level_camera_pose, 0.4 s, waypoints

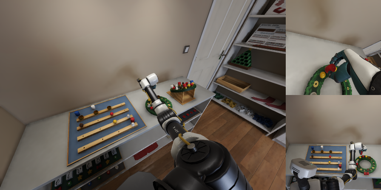R 71 533 708, 0 100 0, 11 0 99, 22, tips 15 27 124, 24 64 125, 6 64 125, -10 43 56, -22 42 51. Base. Camera 1473, 1 63 78, 100 -2 0
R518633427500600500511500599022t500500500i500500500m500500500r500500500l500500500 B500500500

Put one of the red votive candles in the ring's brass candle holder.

R539635435500600500512500599007t501516496i499492498m501492497
